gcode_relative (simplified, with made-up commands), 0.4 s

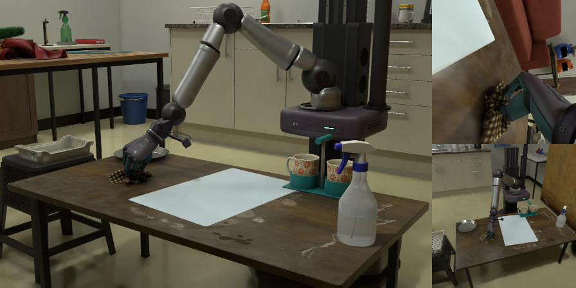R 519 -408 445, 1 -46 -89, 100 3 0, 3, tips 15 27 124, 24 45 124, 6 46 125, -10 43 56, -22 42 51. Base. Camera 1644 780 916, -78 -59 -22, -60 80 0

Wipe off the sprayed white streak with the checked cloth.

G91 G1 X-35.5 Y-54.1 Z-0.1 A0.0 B0.0 C0.0 S0.0
